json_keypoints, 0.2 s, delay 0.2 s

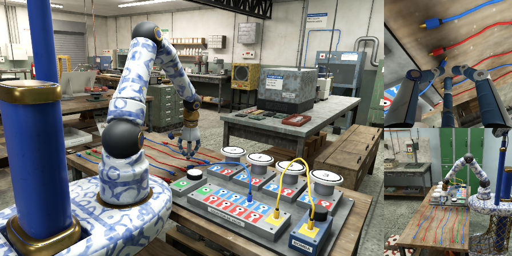R 494 132 928, 14 18 -97, 74 64 22, 17, tips 0 -16 145, 15 9 144, -14 8 144. Base. Camera -373 -605 1363, 74 62 -26, 64 -76 3
{"arm": {"points": [477.2, 111.2, 1045.4, 480.6, 120.6, 924.4, 507.8, 144.0, 932.6], "thumb": [0.0, -15.9, 144.7], "index": [15.1, 8.5, 144.3], "middle": [-14.0, 7.9, 144.2]}, "base": [0.0, 0.0, 0.000]}

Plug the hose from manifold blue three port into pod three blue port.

{"arm": {"points": [492.3, 117.6, 1045.6, 479.3, 122.6, 924.3, 521.4, 135.8, 928.5], "thumb": [0.0, -19.7, 146.8], "index": [18.0, 10.0, 146.2], "middle": [-17.8, 9.9, 146.6]}, "base": [0.0, -0.1, 0.000]}
